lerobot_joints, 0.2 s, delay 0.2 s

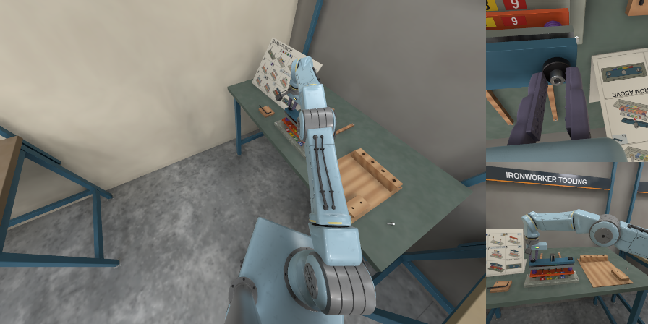R joints -21 70 -13 27 -15 92 17, 764 236 149, 11 3 -99, 48 87 8, 20. Torso joints 581. Camera 5 210 699, 51 20 -84, 36 -93 0
{"j1.pos": -21.2, "j2.pos": 70.0, "j3.pos": -12.7, "j4.pos": 27.3, "j5.pos": -15.1, "j6.pos": 91.6, "j7.pos": 17.2, "grip.pos": 27, "t1.pos": 581.1}

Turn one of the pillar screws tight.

{"j1.pos": -20.1, "j2.pos": 68.9, "j3.pos": -6.0, "j4.pos": 29.2, "j5.pos": -21.4, "j6.pos": 91.7, "j7.pos": -29.3, "grip.pos": 27, "t1.pos": 581.0}
